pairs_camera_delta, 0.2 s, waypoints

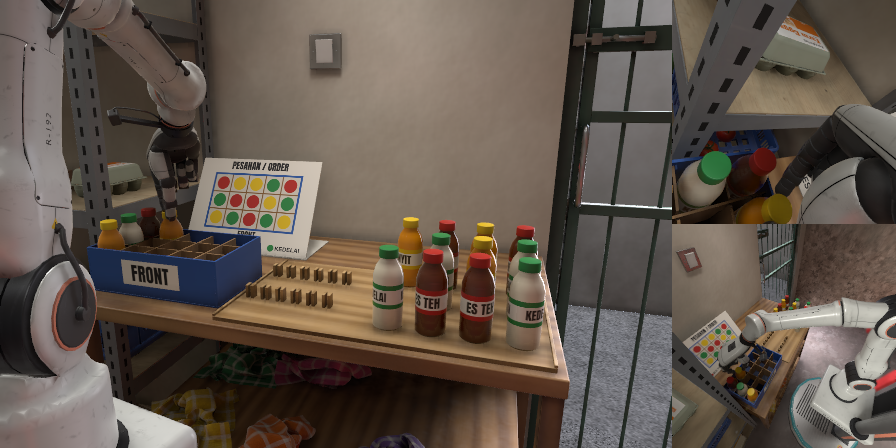R -368 -32 1077, 2 97 25, -45 -21 87, 17, tips 21 39 176, 21 90 178, 9 64 89, -14 61 80, -31 59 72. Camera 379, 0 -97 -25

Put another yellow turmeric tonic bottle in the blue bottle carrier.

position x=+10 y=-15 z=-10 rotation rx=+0.1 ry=+0.0 rz=+0.0 grip=+9 thumb thumb_x=+0 thumb_y=-8 thumb_z=+0 index index_x=+0 index_y=+9 index_z=+0 middle middle_x=+0 middle_y=+0 middle_z=+3 ring ring_x=+0 ring_y=-1 ring_z=+3 little little_x=+0 little_y=-1 little_z=+2
